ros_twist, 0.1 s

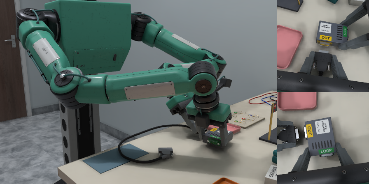R 690 83 34, -10 39 -92, 97 23 -1, 59. L 606 115 35, 65 15 -74, 21 -98 -1, 39. Camera 1163 -513 346, -80 56 -23, 57 82 -1

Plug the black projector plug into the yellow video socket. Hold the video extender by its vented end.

right_twist: {linear: {x: 0.000, y: 0.000, z: 0.000}, angular: {x: 0.00, y: 0.00, z: 0.00}}
right_gripper: {position: 0.049}
left_twist: {linear: {x: 0.039, y: 0.011, z: 0.001}, angular: {x: 0.00, y: 0.00, z: 0.00}}
left_gripper: {position: 0.029}
